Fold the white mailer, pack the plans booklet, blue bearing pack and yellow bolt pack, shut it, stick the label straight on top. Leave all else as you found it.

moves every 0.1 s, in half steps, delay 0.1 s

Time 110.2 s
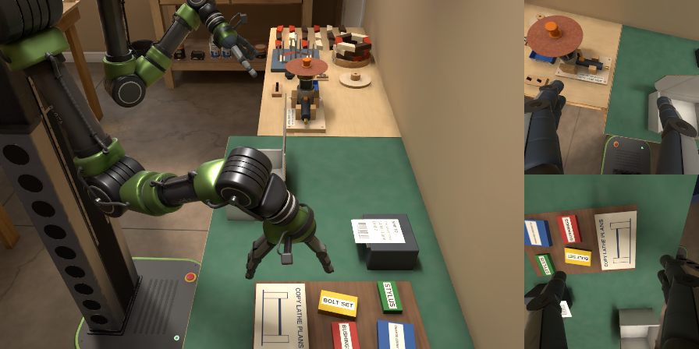C540 R503660372501600500400501502126t500425646i512574647m488574647e414639411 L486638552565576498502497400126t500575646i512426647m488426647e387644531

hold
hold
hold
hold
hold
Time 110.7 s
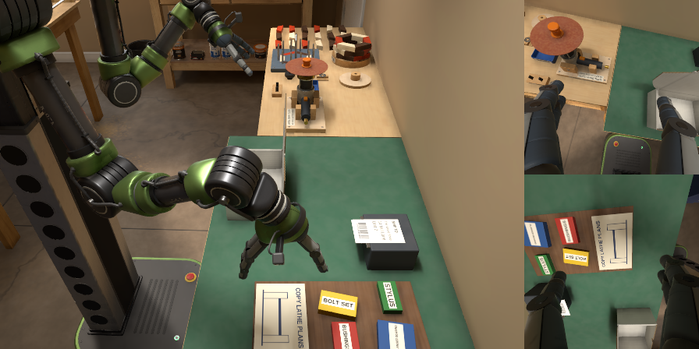C540 R500659371502600500400502503126t500425646i512574647m488574647e414639411 L483637551565576499502497400126t500575646i512426647m488426647e387644531

hold
hold
hold
hold
hold
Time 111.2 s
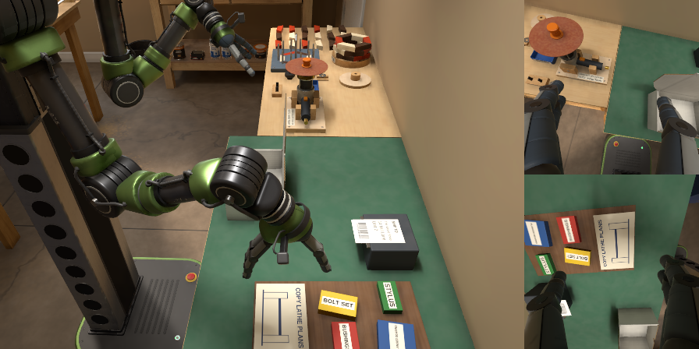C540 R500659371502600500400502503126t500425646i512574647m488574647e414639411 L483636551565576499502497400126t500575646i512426647m488426647e387644531

hold
R499504502 L499504502
R497514501e500516500 L497516501e500516500
R496532500e500534500 L496532500e500534500
R496550500e500550500 L496550500e498550499
